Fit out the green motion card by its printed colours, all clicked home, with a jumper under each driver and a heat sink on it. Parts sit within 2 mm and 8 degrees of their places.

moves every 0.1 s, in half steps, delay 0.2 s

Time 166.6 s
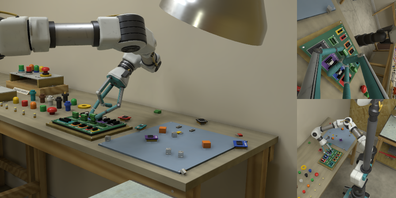C513 R454592591449570449414461533041t500482699i462478623m484511700e486516542

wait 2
R496500501
R496504499
R496508499
R497508499
hold
R497504499
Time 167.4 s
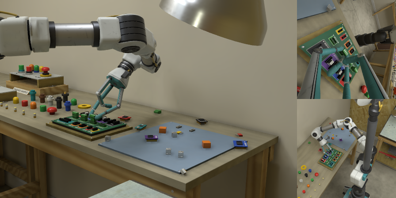C513 R453593591449570449414461533041t500482699i462478623m484511700e486517542

hold
hold
hold
hold
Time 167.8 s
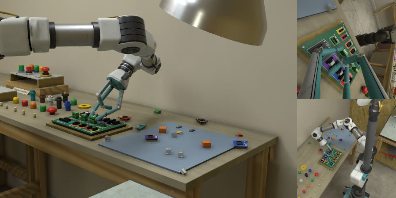C513 R454594591449570449414461533041t500482699i462478623m484511700e486517542

hold
hold
Rt500493500m493504500
hold
Rt500494499m494504499
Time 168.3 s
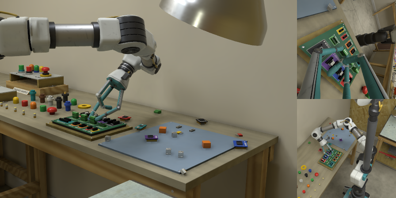C513 R453594591449570449414461533043t500481699i462478623m483511700e486517542

Rt500496500m496502500
Rm499500500
Rt500499501m500499500
hold
Rm501499500
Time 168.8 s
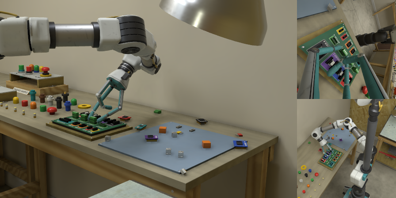C513 R453594591449570449414461533052t500473699i462478623m477514699e486517542

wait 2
R496490499504498499500
R493478498509496497500
R488460496523490492500
R481448494538482487500
R473454488554474479500
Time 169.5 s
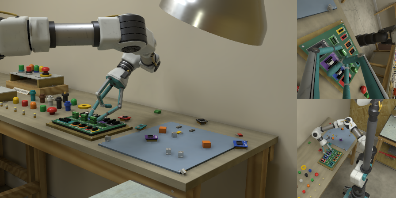C513 R453591591452573452413461529052t500473699i462478623m477514699e487514539

R467468486563466475500
R467490484564462471500
R469504485560462470500
R473514488548468473500
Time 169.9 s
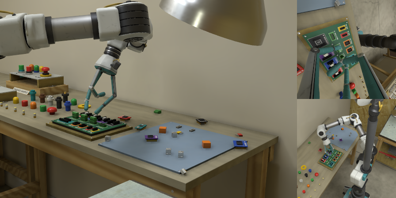C513 R450587590471592475405470499052t500473699i462478623m477514699e489506523

R480514490537476478500
R486510496523484486500
R491506499512492492500
hold
